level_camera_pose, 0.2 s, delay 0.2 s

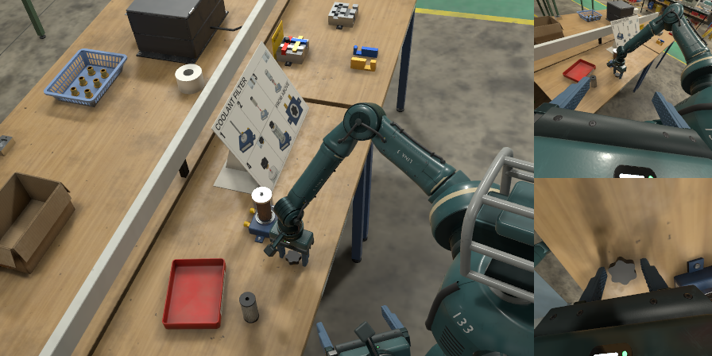R -55 1371 913, 0 100 0, -89 0 45, 60. L 65 955 493, -23 44 87, 97 3 24, 110. Base. Camera 1390, -7 75 66, 100 9 0
R486843478500600500411500545060 L516739373477544587597503524110 B500500500

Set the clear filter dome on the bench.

R486831481493600502418493557082
